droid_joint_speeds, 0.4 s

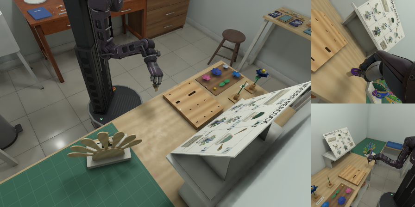R joints -4 4 17 123 -30 -80 21, 380 -371 126, -2 -34 -94, 68 -69 24, 0, tips 12 34 104, 20 43 106, 5 44 105, -8 35 48, -18 34 43. Torso joints 791. Base. Camera 415 -1030 791, -2 63 -78, 99 13 8

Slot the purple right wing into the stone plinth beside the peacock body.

[-0.42, 0.27, 0.62, 0.16, 0.67, 0.15, -0.13, 1.00, 0.001, 0.000, 0.003, 0.000, 0.000, 0.000, 0.001, -0.003, -0.002, 0.000, 0.002, -0.002, -0.001, 0.002, -0.003, 0.000, 0.000, 0.000, 0.000]
